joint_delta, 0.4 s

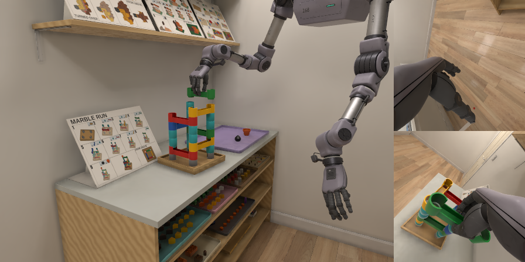R joints -2 24 108 33 -69 -14, 470 -344 1077, 1 0 -100, 93 36 1, 22, tips 15 27 124, 22 64 125, 5 64 125, -12 43 55, -28 40 51. L joints 9 9 39 147 37 -152, 323 353 746, -40 37 -84, -91 -28 31, 96, tips 15 12 123, 26 -105 124, 5 -106 125, -16 -106 122, -40 -102 103. Torso joints 720. Base. Camera 1189 841 1224, -49 -84 -24, -86 51 0

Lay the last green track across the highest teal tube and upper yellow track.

R572419471433444484485t502519494i499489497m500491496r500500500l500500500 L500500500501500500500 B500500500
